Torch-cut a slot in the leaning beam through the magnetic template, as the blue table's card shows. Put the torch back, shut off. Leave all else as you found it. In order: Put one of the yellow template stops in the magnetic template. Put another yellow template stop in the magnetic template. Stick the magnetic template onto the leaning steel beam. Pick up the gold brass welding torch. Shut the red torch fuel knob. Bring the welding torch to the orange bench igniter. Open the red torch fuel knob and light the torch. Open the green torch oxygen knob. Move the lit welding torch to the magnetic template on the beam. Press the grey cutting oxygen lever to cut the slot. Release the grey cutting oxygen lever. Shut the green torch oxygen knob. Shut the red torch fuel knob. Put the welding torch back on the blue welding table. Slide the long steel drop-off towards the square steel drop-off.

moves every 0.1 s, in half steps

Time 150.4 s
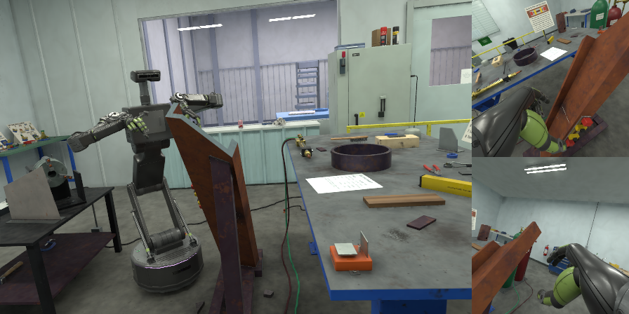C513 R380552653559564451510434426057t515511624i524582626m506583625r490540566l478539560e278560683 L433561700491594468403500525056t515502625i515405626m506456574r490460566l479460559e465526780

B465528498
B462531498
B459534498
B456537498
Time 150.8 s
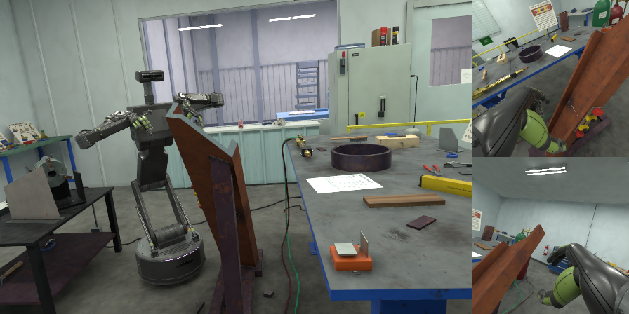C513 R381552676558564450509434426057t515511624i524582626m506583625r490540566l478539560e279560705 L434561723491594468403500526056t515502625i515405626m506456574r490460566l479460559e466526801

B453538498
B450540497
B449542497
B447544497
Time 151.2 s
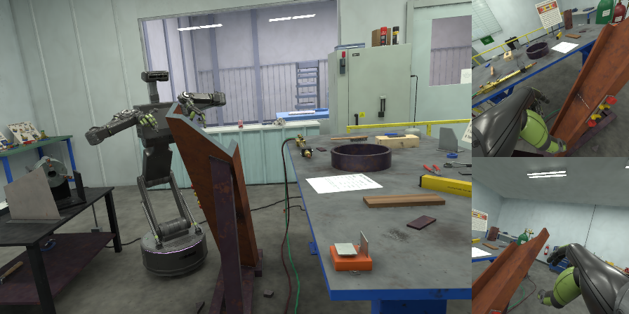C513 R382552700558564450509434426057t515511624i524582626m506583625r490540566l478539560e281560733 L436561746491594468404500527056t515502625i515405626m506456574r490460566l479460559e469526827

B446545498
B444546497
B443546497
B442547497
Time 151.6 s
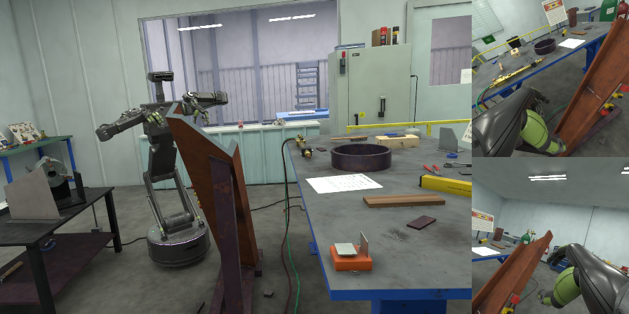C513 R384552734557564449508434425057t515511624i524582626m506583625r490540566l478539560e283560764 L439561780491594468404500528056t515502625i515405626m506456574r490460566l479460559e472526857

B443547497
B442547497
B442547497
B444546497
